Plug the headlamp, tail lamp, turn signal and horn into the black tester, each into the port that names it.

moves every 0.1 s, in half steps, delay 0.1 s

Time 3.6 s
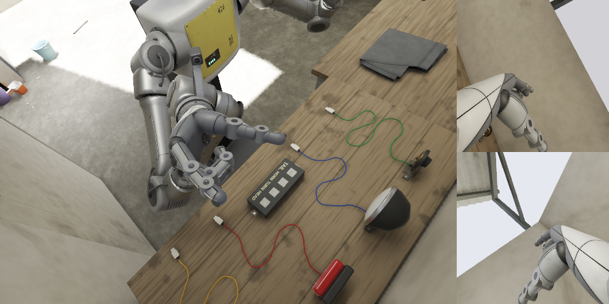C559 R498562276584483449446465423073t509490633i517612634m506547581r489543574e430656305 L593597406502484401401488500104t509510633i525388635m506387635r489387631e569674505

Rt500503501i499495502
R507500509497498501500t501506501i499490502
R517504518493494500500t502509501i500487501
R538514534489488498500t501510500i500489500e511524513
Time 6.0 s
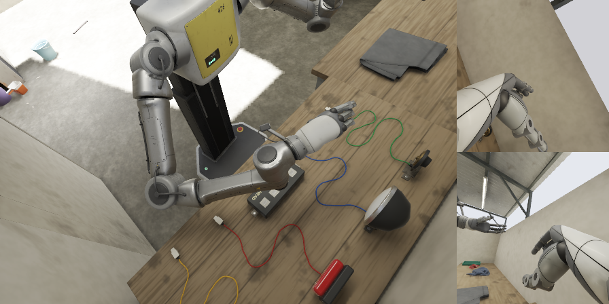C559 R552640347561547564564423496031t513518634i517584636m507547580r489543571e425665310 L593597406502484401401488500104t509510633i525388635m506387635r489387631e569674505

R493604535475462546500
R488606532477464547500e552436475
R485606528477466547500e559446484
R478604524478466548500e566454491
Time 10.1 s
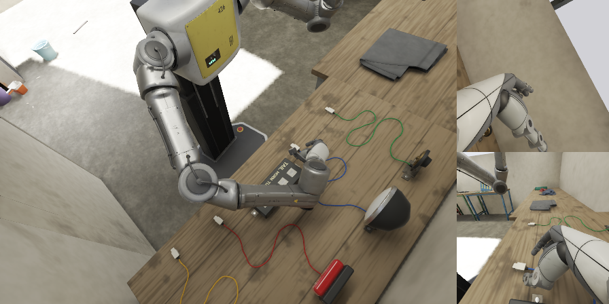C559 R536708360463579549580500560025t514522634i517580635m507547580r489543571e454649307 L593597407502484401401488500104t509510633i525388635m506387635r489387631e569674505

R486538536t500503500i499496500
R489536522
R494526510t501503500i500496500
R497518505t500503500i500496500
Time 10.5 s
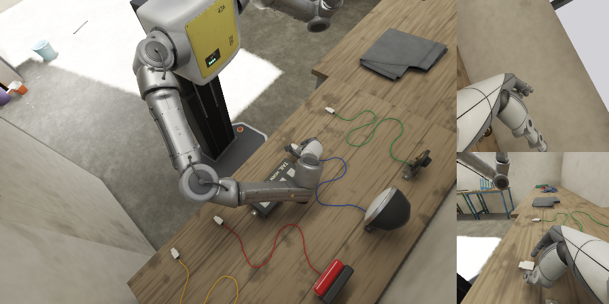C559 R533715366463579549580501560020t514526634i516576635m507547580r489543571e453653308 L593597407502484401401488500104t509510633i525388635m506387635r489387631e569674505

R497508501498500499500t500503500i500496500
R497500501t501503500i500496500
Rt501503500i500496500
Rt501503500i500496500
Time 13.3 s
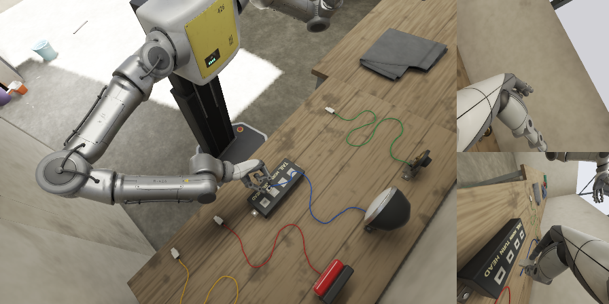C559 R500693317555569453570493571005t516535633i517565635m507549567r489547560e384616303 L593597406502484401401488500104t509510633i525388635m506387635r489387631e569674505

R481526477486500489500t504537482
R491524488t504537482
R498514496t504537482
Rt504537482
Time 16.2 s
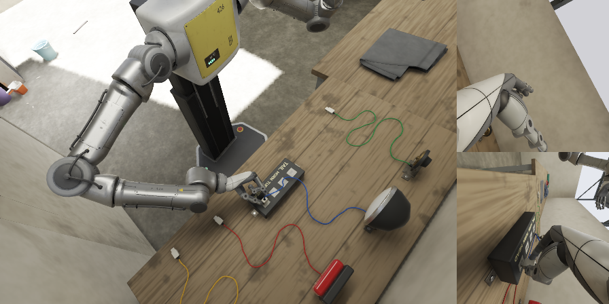C559 R496704312561559448569493572005t516535633i517565635m507549567r489547560e376630308 L593597406502484401401488500104t509510633i525388635m506387635r489387631e569674505

Rt504537482
Rt504537482
Rt505543477i509457473
R501506503t505544476i510456472
R501508503t505544475i510455471
R499510502t505544475
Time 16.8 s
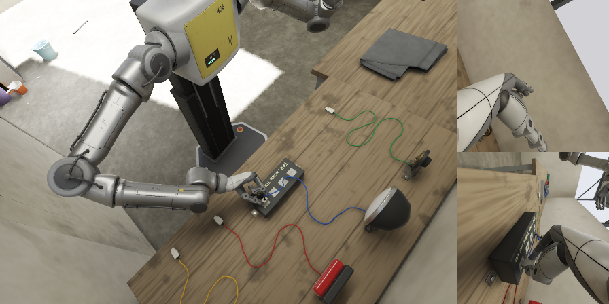C559 R496704312561559448569493572004t516536633i517565635m507549567r489547560e376630308 L593597406502484401401488500104t509510633i525388635m506387635r489387631e569674505

R502512501t505544476
R502514501t505543476
R502514501t505543476
R501512503t505543476
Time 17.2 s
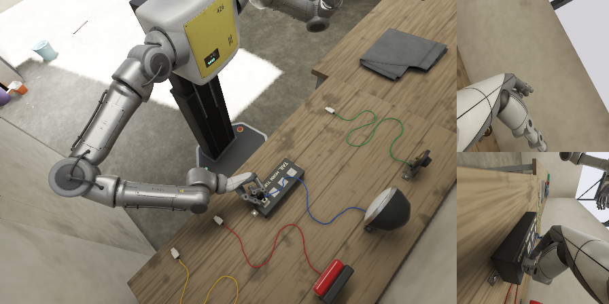C559 R496705312561559447569493572004t516537633i517565635m507549567r489547560e377631308 L593597406502484401401488500104t509510633i525388635m506387635r489387631e569674505

R501512503t505543476
R501514503t505543476
R501516503t506544475i510455472
R501518503t506544475
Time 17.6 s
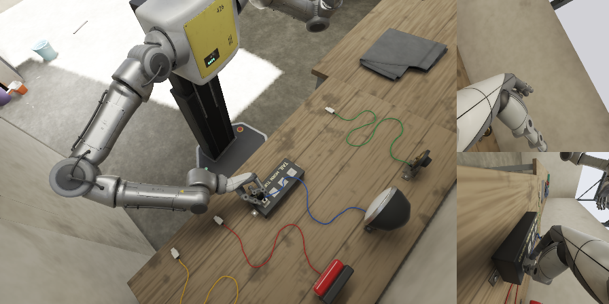C559 R496706312562559447569493572004t516536633i517565635m507548567r489547560e377631308 L592597407502484401401488500104t509510633i525388635m506387635r489387631e569674505

Rt506544475
R501518503t506544475
Rt506544475
Rt506544475
Rt506544475
R501514503t506544475
R501504503t506544475
R501498503t506544475
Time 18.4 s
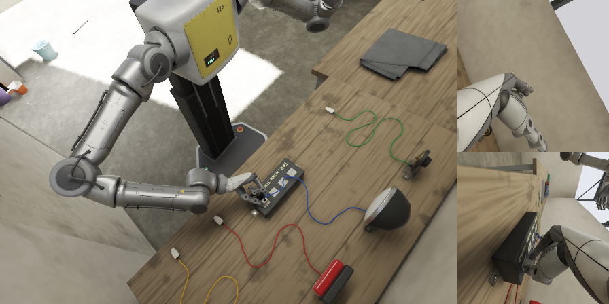C559 R496706312561559447569493572004t516536633i517565635m507548567r489547560e377632308 L592597407502484401401488500104t509510633i525388635m506387635r489387631e569674505

R502494504t506544475
R502494504t506543475
Rt506543476
Rt506543476
Rt506543476
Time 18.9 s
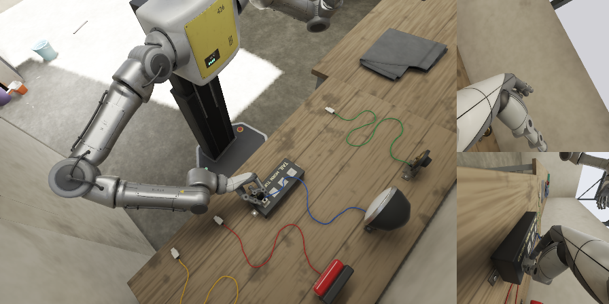C559 R496705312561560448569493572004t516537633i517566635m507548567r489547560e377631308 L593597406502484401401488500104t509510633i525388635m506387635r489387631e570674505

Rt506543476
Rt503526489i505472488
R501498503t500503499i500497499
R500498504t500499500i500501500
R497496505i500501500
R492492509i500501500
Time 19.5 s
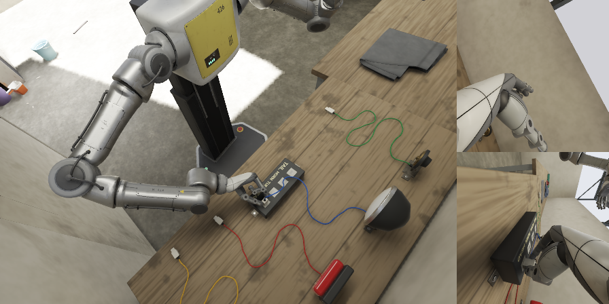C559 R496705312561560448569493572007t516534633i517567635m507548567r489547560e377631308 L593597406502484401401488500104t509510633i525388635m506387635r489387631e569674505

R486486515t500501500
R481482519498500503500t500497499i500504499
R479480515493500515500t499491500i500508500m500499505r500498505
R479480511490502529500t498489501i499511501r500497507
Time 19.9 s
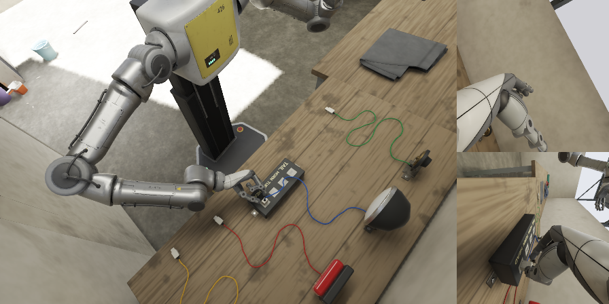C559 R494703314560560447569494572009t516534633i517569635m507548567r489547560e374630310 L593597406502484401401488500104t509510633i525388635m506387635r489387631e569674505

R481482505489502542500t498488501i500512501m500500506r500497507e529458480
R479484497492504551500m500500507r500499505
R475484487503508553500t499495500i500504500m500500506r500500504
R469486481514512550500m500499505
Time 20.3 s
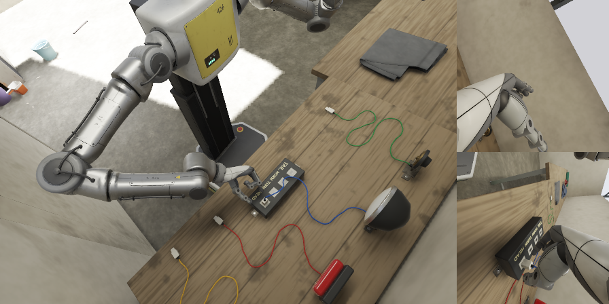C559 R489700314542570442568518571029t514520634i517583636m507548575r489544568e377622307 L593597406502484401401488500104t509510633i525388635m506387635r489387631e570674505

R464488474526514546500
R464490467533516543500m500500501
R465494461535516539500
R466498459537516539500
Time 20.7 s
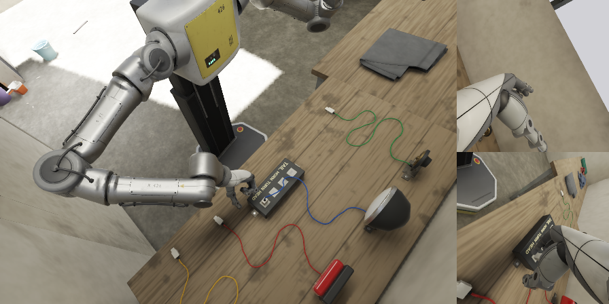C559 R481698309510587452566530568031t513518634i516584636m507547580r489544571e382616304 L593597406502484401401488500104t509510633i525388635m506387635r489387631e570674505

R467500457539516535500
R467502457541516532500
R467506457545514527500
R466510456549512523500
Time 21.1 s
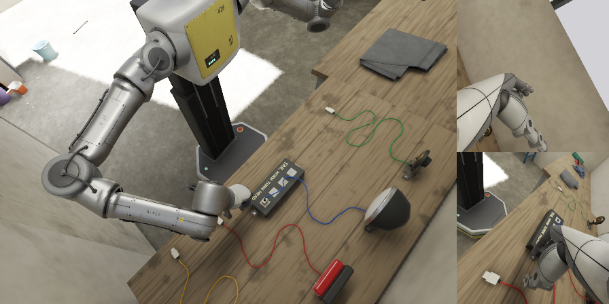C559 R473699301483596479566527570031t513518634i516584636m507547580r489544571e387620302 L593597406502484401401488500104t509510633i525388635m506387635r489387631e570674505

R467514457550510518500
R472518457550506518500
R474522458549504520500
R476526462546502521500
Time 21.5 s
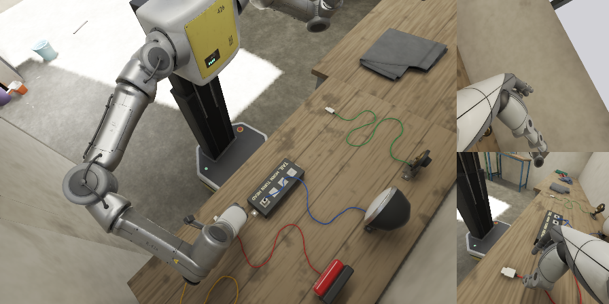C559 R466701294469594516568511572031t513518634i516584636m507547580r489544571e394629301 L593597406502484401401488500104t509510633i525388635m506387635r489387631e570674505

R480530471539500521500
R486528480526498518500
R490526489511498513500
R492520498
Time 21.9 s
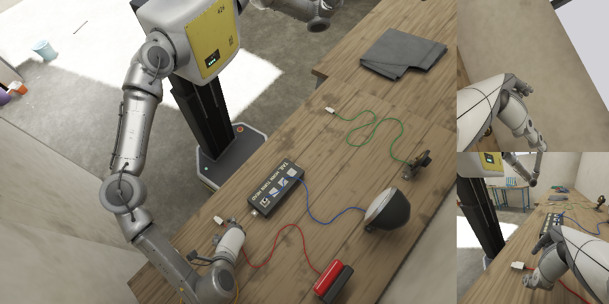C559 R461707288458580542568498573031t513518634i516584636m507547580r489544571e409641300 L593597406502484401401488500104t509510633i525388635m506387635r489387631e570674505

R496512502
hold
hold
hold
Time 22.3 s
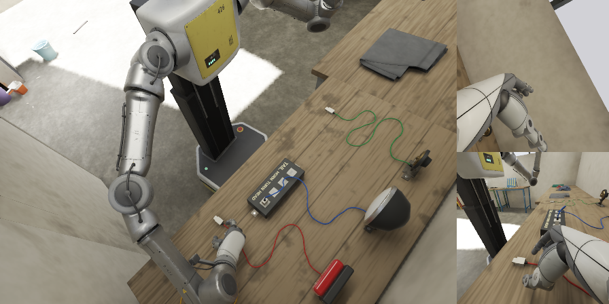C559 R460710287455579542568500573031t513518634i516584636m507547580r489544571e412643300 L592597406502484401401488500104t509510633i525388635m506387635r489387631e570674505

hold
hold
R494500513t500501500i500498500
R492504525t501504500i500495500
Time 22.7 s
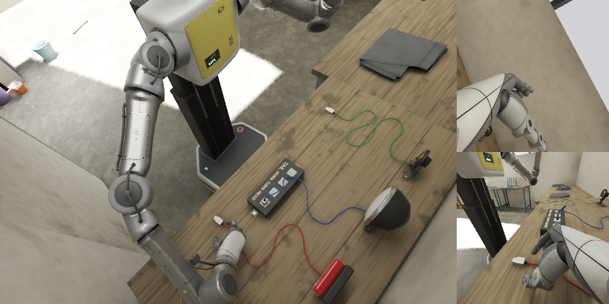C559 R461710287455579542568500573031t513518634i516583636m507547580r489544571e412643300 L593597406502484401401488500104t509510633i525388635m506387635r489387631e570674505

R488510539i500494500
R485516545t501504500i500494500
R487524537t501504500i500494500
R493526524i500494500
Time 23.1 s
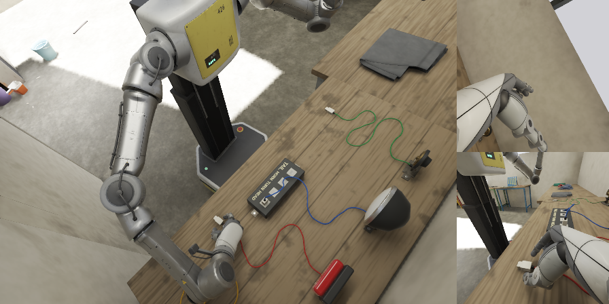C559 R458713295455579541568500573023t514522634i516577636m507547580r489544571e406643301 L593597406502484401401488500104t509510633i525388635m506387635r489387631e570674505

R497522512t501503500i500494499
R499512506t501504500i500494499
R499504502i500495500
Rt501504500
